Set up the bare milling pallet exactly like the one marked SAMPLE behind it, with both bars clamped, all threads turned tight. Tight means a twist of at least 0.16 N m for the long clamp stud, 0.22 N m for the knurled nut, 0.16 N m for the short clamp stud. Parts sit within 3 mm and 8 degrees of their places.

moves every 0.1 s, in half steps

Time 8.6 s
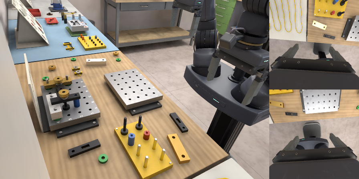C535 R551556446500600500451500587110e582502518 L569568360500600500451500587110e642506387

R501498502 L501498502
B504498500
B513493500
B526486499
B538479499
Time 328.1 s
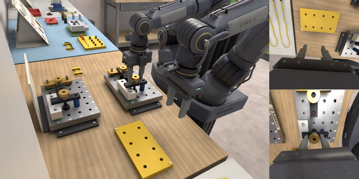C535 R509606425500600500578500562042e577523454 L539592364500600500452500588050e608505388

R500498502500388500500
R500500502500386500500
R501500504500386500500e465464535
R501498504500386500500
R501498502500386500500e461470534
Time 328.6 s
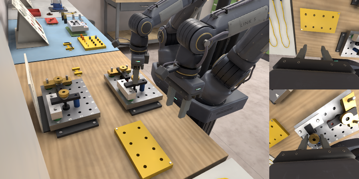C535 R508606425500600500486500599042e568514463 L539592364500600500452500588050e608505388

R501498502500388500500
R501498502500388500500e459476531
R501498502500388500500
R500498502500388500500
R499498504500388500500e456484528
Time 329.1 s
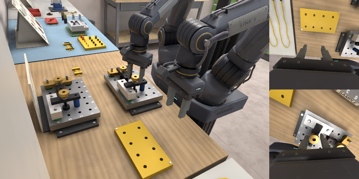C535 R508606425500600500409500541042e557507471 L539592364500600500452500588050e608505388

R501498504500388500500
R501500502500386500500
R501498502500386500500e457492524
R501498502500386500500
R501498502500386500500
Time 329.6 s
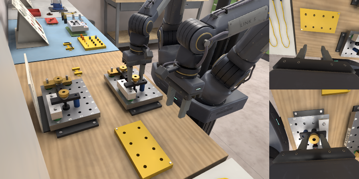C535 R509606425500600500418500442042e546504479 L539592364500600500452500588050e608505388

R500500502500388500500e462498520
R500500502500390500500
R501498502500388500500
R501498502500412500500e474500512
R501498502500456500500
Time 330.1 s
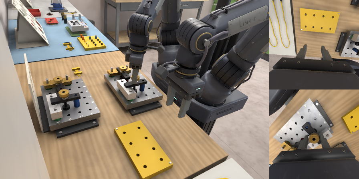C535 R508606425500600500494500400042e537504484 L539592364500600500452500588050e608505388

hold
hold
R501500502500500500460
R501500502500500500460
R501498502500500500460
hold
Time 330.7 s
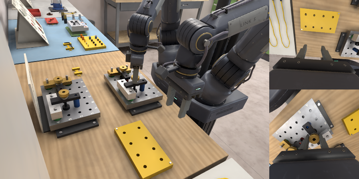C535 R508606425500600501496501400034e537504484 L539592364500600500452500588050e608505388

R500498502498500500466
hold
R500498502500526500500
R500498502500568500500
R500498502500600500500e533500481
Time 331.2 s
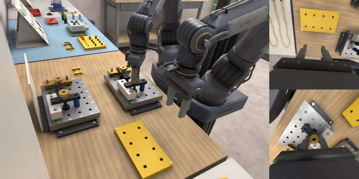C535 R508606425500600500465500406034e538504483 L539592364500600500452500588050e608505388

R500498502500614500500
R500498502500614502500
R500498502500614502500e541504477
R500498502500612500500
R500498502500614502500e546510472
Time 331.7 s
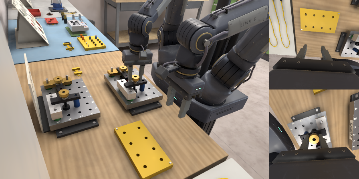C535 R509606425501600500402501481034e548505477 L539592364500600500452500588050e608505388

R500498502500612502500
R500498502500614502500
R500498502500614500500e547516468
R500498502500614500500
R500498502500614502500
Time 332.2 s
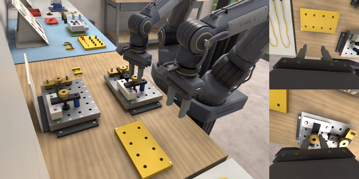C535 R509606425500600500433500574034e560508470 L539592364500600500452500588050e608505388

R500498502500614502500e546526464
R500498502500612500500
R500498502500614500500
R500498502502612500500e542536463
R500498502502614500500
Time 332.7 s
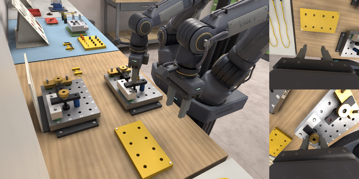C535 R509606425500600500528500596034e570516461 L539592364500600500452500588050e608505388

R500498502501612502500
R500498502500614500500e536544462
R500498502500614500500
R500498502500612500500
R500498502502614500500
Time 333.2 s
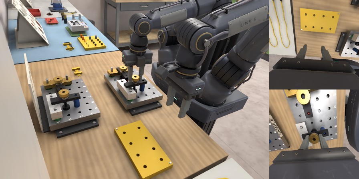C535 R508606425500600500597500526034e579526452 L539592364500600500452500588050e608505388

R500498502502612500500e525548467
R500498502500614500500
R500498502500614500500
R500498502500590500500e513538479
R500498502500546500500
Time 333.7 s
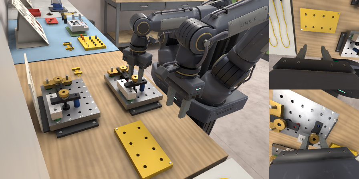C535 R508606425500600500580500440034e583537445 L539592364500600500452500588050e608505388

hold
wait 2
R500498502500500500510
R500498502500500500508
hold
R501498502500498500500
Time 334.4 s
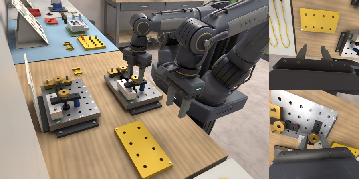C535 R508606424500600500579500438044e583538444 L539592364500600500452500588050e608505388

hold
hold
R501500504500476500500
R499500504500432500500
R499500504500400500500e487462521
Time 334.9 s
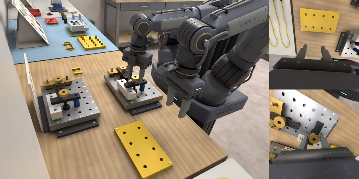C535 R508606425500600500590500456042e583535446 L539592364500600500452500588050e608505388

R501498502500386500500
R501498502500388500500
R501498502500386500500e478456530
R501498502500386500500
R501498502500386500500e474460531
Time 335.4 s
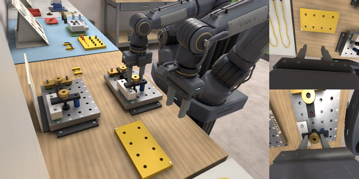C535 R508606425500600501589500545042e578524453 L539592364500600500452500588050e608505388

R501498502498384500500
R499500504500386500500e467464533
R499498504500388500500
R501498502500388500500e463468532
R501498502500388500500
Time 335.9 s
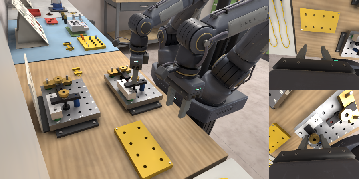C535 R508606425500600500497500600042e569514462 L539592364500600500452500588050e608505388

R501500502500388500500
R501498502500386500500e457474533
R501498502500386500500
R501498502500386500500e458480529
R499498504500388500500
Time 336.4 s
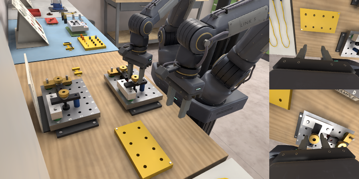C535 R508606425500600500413500549042e557507471 L539592364500600500452500588050e608505388

R501498502500390500500
R501498502500388500500e458490527
R501498502500388500500
R501498502500386500500
R500498502500388500500e462494522
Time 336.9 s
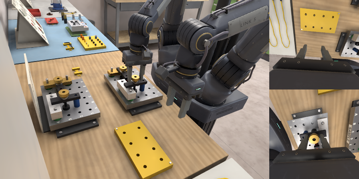C535 R509606425500600500408500461042e546504479 L539592364500600500452500588050e608505388

R499500504500388500500
R501500502500386500500
R501498502500388500500e467500519
R501498502500412500500
R501498502500456500500
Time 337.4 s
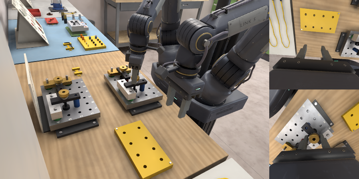C535 R508606425500600500490500401042e537504483 L539592364500600500452500588050e608505388

hold
hold
R501500502498502500460
R501500502498502500460
R500498502500500500460
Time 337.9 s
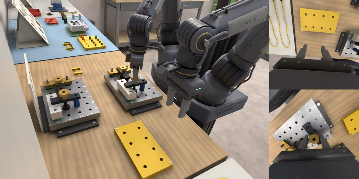C535 R508606425500600500495500400038e537504484 L539592364500600500452500588050e608505388

R500498502500500500462
hold
hold
R500498502500524500500
R501498502500568500500
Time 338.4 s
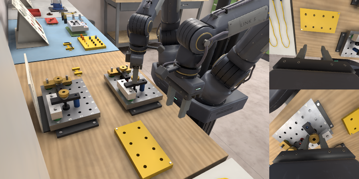C535 R508606425500600500490500401034e537504484 L539592364500600500452500588050e608505388

R501498502500602500500e536500478
R500498502500612500500
R500498502500614500500
R500498502500614500500e539506475
R500498502500614500500
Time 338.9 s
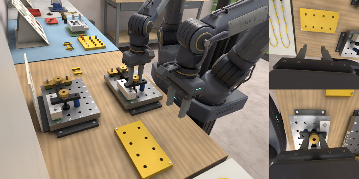C535 R508606425500600500412500452034e546504478 L539592364500600500452500588050e608505388

R500498502500614500500
R500498502500614500500e544512470
R500498502500614500500
R500498502500612500500
R500498502500612500500e544522465
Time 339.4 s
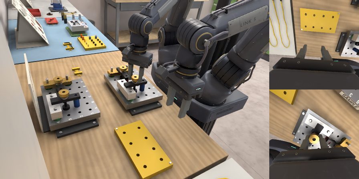C535 R509606425500600500414500551034e557507471 L539592364500600500452500588050e608505388

R500498502500612500500
R500498502500614500500
R500498502500614500500e544530463
R500498502500616500500
R500498502500614500500
